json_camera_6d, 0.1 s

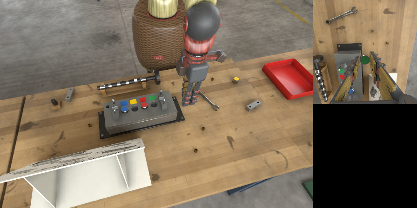R 109 -25 636, 1 59 80, 25 78 -58, 28. Base. Camera 705, -1 -58 -82
{"arm": {"position": [0.109, -0.025, 0.636], "rotation": [0.968, -0.210, 0.137, 0.251, 0.777, -0.578], "gripper": 0.028}, "base": [0.000, 0.000, 0.000]}

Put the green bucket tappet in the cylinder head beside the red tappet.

{"arm": {"position": [0.046, -0.051, 0.653], "rotation": [0.968, -0.206, 0.143, 0.251, 0.783, -0.569], "gripper": 0.015}, "base": [0.000, 0.000, 0.000]}
